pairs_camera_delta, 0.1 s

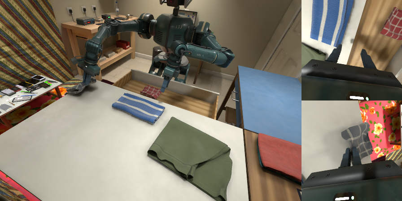R -366 -104 804, -41 76 51, -82 -55 16, 8. L 75 -71 766, -25 80 55, 35 -45 82, 59. Base. Camera 1275, 7 -78 -62

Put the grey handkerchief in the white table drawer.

R: position x=+8 y=-34 z=-5 rotation rx=+3.1 ry=-0.6 rz=+3.5 grip=-1 | L: position x=+0 y=+0 z=+1 | base forward=+0 left=+0 turn_left=+0.0
